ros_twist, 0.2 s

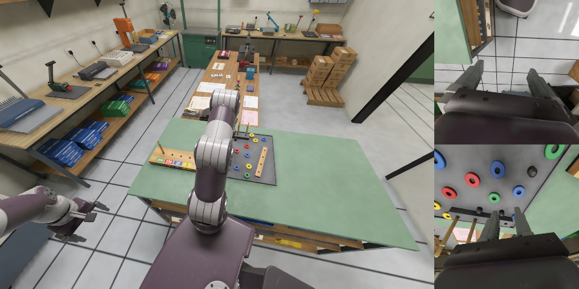R 194 -656 113, 18 -24 -95, 74 67 -2, 34. L 434 12 212, 0 0 -100, -11 99 0, 94. Base. Head -65 50. Camera -26 -73 803, 27 -58 -77, -90 -43 0

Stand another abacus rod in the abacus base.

right_twist: {linear: {x: -0.078, y: -0.146, z: -0.009}, angular: {x: -0.46, y: -0.47, z: -0.23}}
right_gripper: {position: 0.034}
left_twist: {linear: {x: 0.000, y: 0.000, z: 0.000}, angular: {x: 0.00, y: 0.00, z: 0.00}}
left_gripper: {position: 0.094}
cmd_vel: {linear: {x: 0.000, y: 0.000}, angular: {z: 0.00}}
head: {pan: 0.00, tilt: 0.00}
